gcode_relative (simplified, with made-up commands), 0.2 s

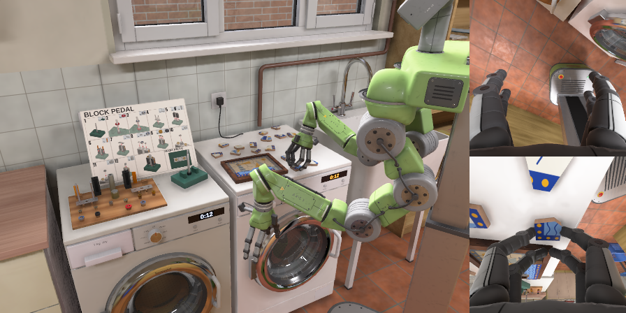R 491 -219 874, 15 36 -92, -92 39 0, 35, tips 18 -25 146, 18 26 146, -18 9 141, -18 -8 141. L 381 257 810, 0 0 -100, 0 -100 0, 126, tips 18 74 147, 18 -74 147, -18 -74 147, -18 74 147. Base. Camera -82 1109 1603, 50 -75 -43, -83 -55 -1

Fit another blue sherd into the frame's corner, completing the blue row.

T1 G91 G1 X2.0 Y0.6 Z17.1 A0.0 B0.2 C-2.0 S20.4
T1 M100 (thumb) -0.1 -2.0 1.9
T1 M100 (index) 0.0 3.8 3.0
T1 M100 (middle) 0.0 4.2 2.0
T1 M100 (ring) 0.0 -5.5 3.3
